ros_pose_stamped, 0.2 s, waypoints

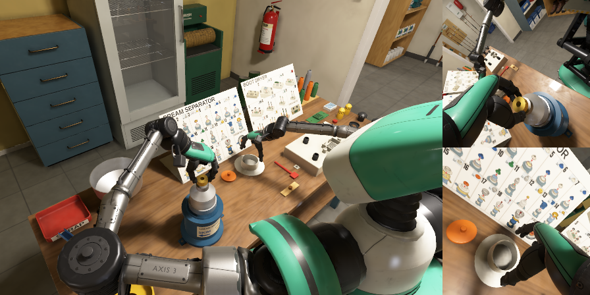R 696 -95 812, 0 0 -100, 94 34 0, 96, tips 15 -9 124, 24 102 125, 7 102 125, -10 41 66, -22 39 59. L 453 218 996, 1 0 -100, 0 100 0, 27, tips 15 -25 124, 24 -67 126, 6 -65 125, -10 -43 56, -22 -42 51. Camera -80 401 1586, 70 -31 -64, -36 -93 6
right_pose: {position: {x: 0.6964, y: -0.0946, z: 0.8123}, orientation: {x: -0.574, y: -0.819, z: 0.000, w: 0.002}}
right_gripper: {position: 0.0960}
right_thumb: {thumb_x: 0.0147, thumb_y: -0.0091, thumb_z: 0.1236}
right_index: {index_x: 0.0239, index_y: 0.1023, index_z: 0.1249}
right_middle: {middle_x: 0.0065, middle_y: 0.1024, middle_z: 0.1252}
right_ring: {ring_x: -0.0097, ring_y: 0.0405, ring_z: 0.0657}
right_little: {little_x: -0.0218, little_y: 0.0394, little_z: 0.0591}
left_pose: {position: {x: 0.4532, y: 0.2183, z: 0.9956}, orientation: {x: -0.001, y: 1.000, z: 0.000, w: 0.004}}
left_gripper: {position: 0.0266}
left_thumb: {thumb_x: 0.0154, thumb_y: -0.0245, thumb_z: 0.1243}
left_index: {index_x: 0.0236, index_y: -0.0670, index_z: 0.1258}
left_middle: {middle_x: 0.0065, middle_y: -0.0653, middle_z: 0.1252}
left_ring: {ring_x: -0.0103, ring_y: -0.0427, ring_z: 0.0555}
left_little: {little_x: -0.0220, little_y: -0.0415, little_z: 0.0509}

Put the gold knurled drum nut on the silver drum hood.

right_pose: {position: {x: 0.6966, y: -0.0943, z: 0.8120}, orientation: {x: -0.574, y: -0.819, z: 0.000, w: 0.002}}
right_gripper: {position: 0.0954}
right_thumb: {thumb_x: 0.0148, thumb_y: -0.0091, thumb_z: 0.1236}
right_middle: {middle_x: 0.0064, middle_y: 0.1029, middle_z: 0.1247}
right_ring: {ring_x: -0.0098, ring_y: 0.0405, ring_z: 0.0658}
right_little: {little_x: -0.0209, little_y: 0.0395, little_z: 0.0584}
left_pose: {position: {x: 0.4528, y: 0.2187, z: 0.9940}, orientation: {x: 0.258, y: 0.966, z: -0.001, w: 0.003}}
left_gripper: {position: 0.0115}
left_thumb: {thumb_x: 0.0156, thumb_y: -0.0369, thumb_z: 0.1214}
left_index: {index_x: 0.0222, index_y: -0.0579, index_z: 0.1235}
left_middle: {middle_x: 0.0064, middle_y: -0.0610, middle_z: 0.1238}
left_ring: {ring_x: -0.0107, ring_y: -0.0422, ring_z: 0.0560}
left_little: {little_x: -0.0214, little_y: -0.0407, little_z: 0.0518}
